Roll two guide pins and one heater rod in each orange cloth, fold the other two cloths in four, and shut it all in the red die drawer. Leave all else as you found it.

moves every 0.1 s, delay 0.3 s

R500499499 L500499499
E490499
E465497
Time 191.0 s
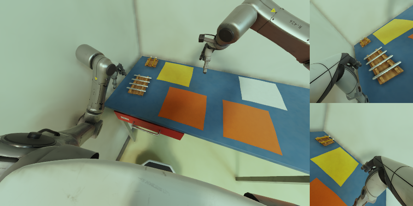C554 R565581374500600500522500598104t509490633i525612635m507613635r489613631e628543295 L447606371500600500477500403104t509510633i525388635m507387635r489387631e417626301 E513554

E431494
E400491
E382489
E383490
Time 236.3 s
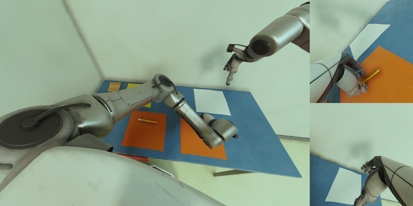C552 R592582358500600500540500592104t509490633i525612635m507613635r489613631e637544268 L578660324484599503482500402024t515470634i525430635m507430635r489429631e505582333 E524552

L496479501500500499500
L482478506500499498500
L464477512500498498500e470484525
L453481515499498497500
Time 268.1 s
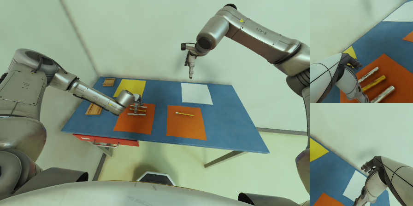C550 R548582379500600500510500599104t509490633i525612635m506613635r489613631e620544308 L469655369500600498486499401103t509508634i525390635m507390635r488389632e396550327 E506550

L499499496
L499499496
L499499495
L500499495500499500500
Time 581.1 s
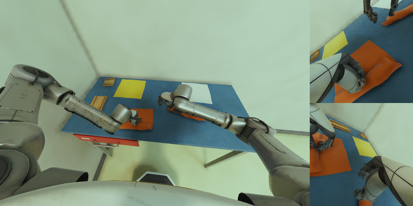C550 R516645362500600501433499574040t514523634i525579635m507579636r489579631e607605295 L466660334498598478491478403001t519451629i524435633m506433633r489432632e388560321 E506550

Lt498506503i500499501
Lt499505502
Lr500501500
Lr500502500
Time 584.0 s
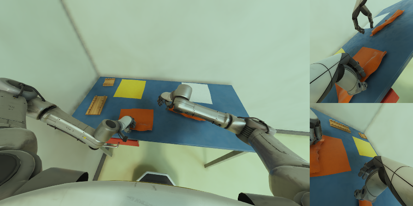C550 R516645362500600501433499574040t514523634i525579635m507579636r489579631e607605295 L462659325503600503461504408015t516465634i525434635m506434635r489433631e375565309 E506550

L501499507
L502500508i500499501
L502500509m500500501
L501500508i501498501
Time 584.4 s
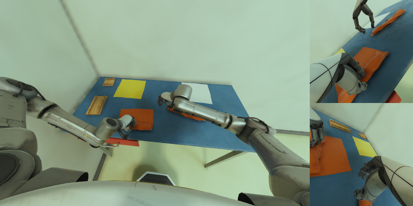C550 R516645362500600501433499574040t514523634i525579635m507579636r489579631e607605295 L462659328503600503461504408015t516465634i525435635m506434635r489433631e375564310 E506550

L501500508i501497501
L501500507
L502500506
L502500506i500497500e505496506
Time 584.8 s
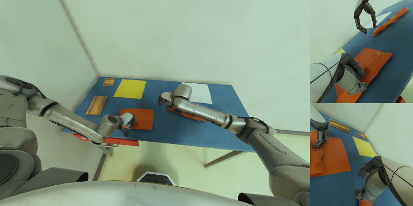C550 R516645362500600501433499574040t514523634i525579635m507579636r489579631e607605295 L462659332503600503461504408014t516465634i525435635m506434636r489433631e376564311 E506550

L501500506
L501500506m500499500
L501500506i500499500
L501500506
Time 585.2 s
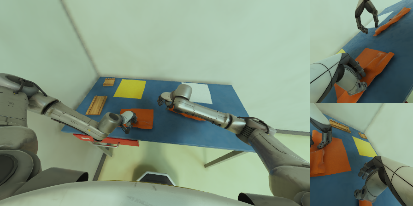C550 R516645362500600501433499574040t514523634i525579635m507579636r489579631e607605295 L463659335503600503461504408015t516465634i525434635m506435635r489433631e377562312 E506550

L501500507i500500501m500499500
L501500507i500501500
L501500507
L501500504i500501499
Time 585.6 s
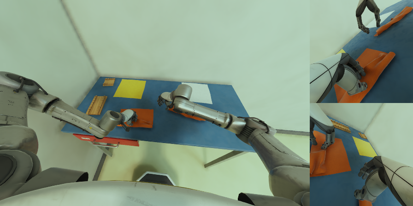C550 R516645362500600501433499574040t514523634i525579635m507579636r489579631e607605295 L463659338503600503461504408016t516466634i525432636m506434635r489433631e378561313 E506550

hold
hold
L500501499m500501500
Lt500499500
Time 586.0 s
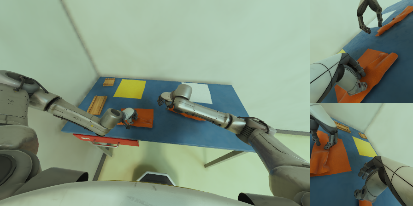C550 R516645362500600501433499574040t514523634i525579635m507579636r489579631e607605295 L463659340503600503461504408016t516466634i525434635m506433635r489433631e378561313 E506550

hold
hold
L500501501t500500501
L501501504
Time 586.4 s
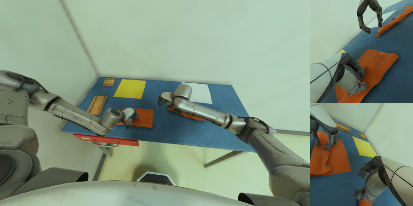C550 R516645362500600501433499574040t514523634i525579635m507579636r489579631e607605295 L463659341503600503461504408014t516465634i525434635m506434635r489433631e378561313 E506550

L501501505i500500501
L501501506
L501501506t500501500
L501500506
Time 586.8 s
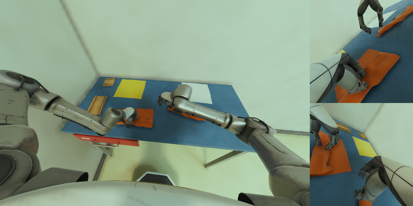C550 R516645362500600501433499574040t514523634i525579635m507579636r489579631e607605295 L463659342503600503461504408014t516464635i525434635m506434635r489433631e379560314 E506550

L501500506
L501500507
L501500507e505497505
L501501507
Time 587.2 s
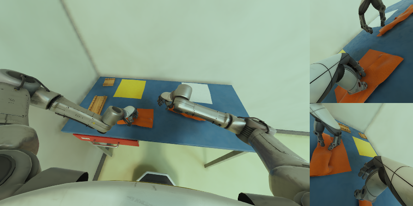C550 R516645362500600501433499574040t514523634i525579635m507579636r489579631e607605295 L464659345503600503461504408015t516465635i525434636m506434635r489433631e379560314 E506550

L501501506t500500499
L500501506
L501501506
L501500506t500501500
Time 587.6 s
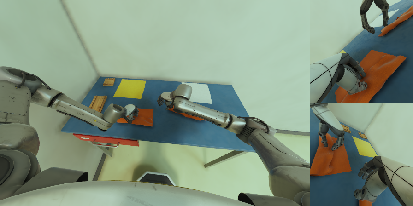C550 R516645362500600501433499574040t514523634i525579635m507579636r489579631e607605295 L464658348503600503461504408015t516465635i525434636m506434635r489433631e380559316 E506550

L501499504
hold
hold
hold
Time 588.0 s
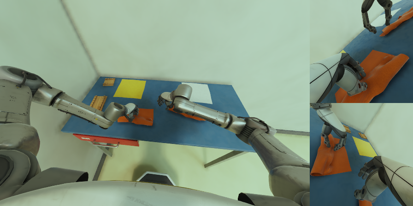C550 R516645362500600501433499574040t514523634i525579635m507579636r489579631e607605295 L464659351503600503461504408016t516466634i525434636m506434635r489433631e381559316 E506550

Lt500499501
L501498499
L501491499
L501485498t500498500
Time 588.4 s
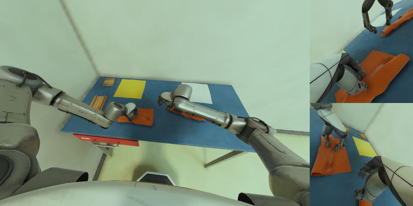C550 R516645362500600501433499574040t514523634i525579635m507579636r489579631e607605295 L464659351503600503461504408016t516466634i525434636m506434635r489433631e381558316 E506550

L501485495t500499499
L500488491
L500491483t500501500e497495498
L500494477e499497499
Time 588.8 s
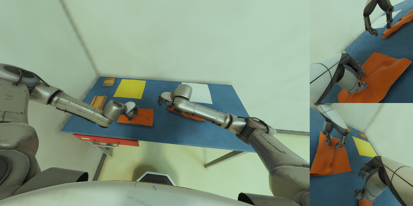C550 R516645362500600501433499574040t514523634i525579635m507579636r489579631e607605295 L465655350503600503461504408015t516465635i525434636m506434635r489433631e381556316 E506550

L501498477e500503499
L501502480
L501506483
L500509488
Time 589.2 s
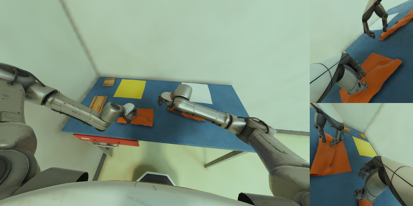C550 R516645362500600501433499574040t514523634i525579635m507579636r489579631e607605295 L464652343503600504461504408015t516465634i525434636m506434635r489433631e379554315 E506550

L501509492
L501508496
L501507498
L500506499
